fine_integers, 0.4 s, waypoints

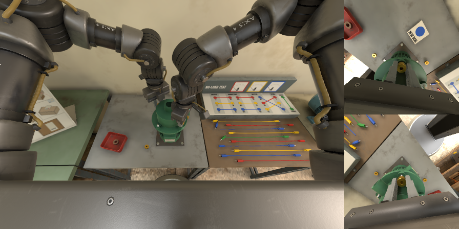R 388 -44 233, 0 0 -100, -87 49 0, 22. L 499 68 216, 0 0 -100, 57 -82 0, 22. Base. Head 0 55. Camera 122 -1 669, 57 0 -82, 0 -100 0
38837,-4418,23333,15911,-27080,68,2209,49901,6763,21587,29944,9440,-76,2212,0,0,0,-15,9603

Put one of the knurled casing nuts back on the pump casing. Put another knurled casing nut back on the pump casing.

38897,-4416,23065,15954,-27066,72,0,50011,6859,21573,29926,9468,-41,0,8,0,-1,-12,9602
